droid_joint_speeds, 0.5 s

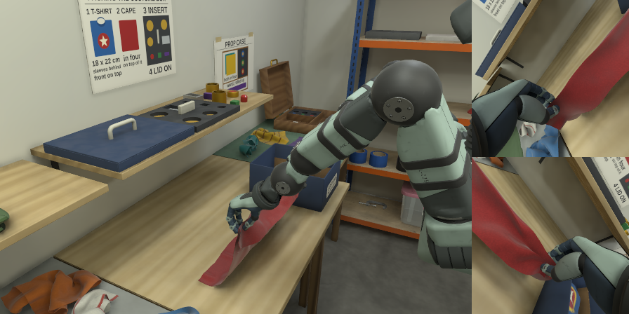R joints 134 32 55 123 58 17 -6, 502 -141 179, 9 0 -100, 100 3 9, 0, tips 13 35 103, 17 48 105, 3 48 104, -11 45 103. L joints 160 18 10 126 13 8 -14, 502 203 200, 10 -2 -99, -99 10 -10, 0, tips 14 -37 102, 18 -49 104, 3 -49 104, -11 -45 102. Torso joints 688. Base. Camera 161 860 693, 45 -81 -39, -88 -48 0

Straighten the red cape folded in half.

[0.33, 0.16, 0.11, 0.27, 0.20, -0.16, 0.14, 1.00, 0.000, 0.000, 0.000, 0.000, 0.000, 0.000, 0.000, 0.000, 0.000, 0.000, 0.000, 0.000, 0.31, 0.20, 0.39, 0.22, 0.54, -0.07, 0.27, 1.00, 0.000, 0.000, 0.000, 0.000, 0.000, 0.000, 0.000, 0.000, 0.000, 0.000, 0.000, 0.000, 0.001, 0.000, 0.000, 0.000]
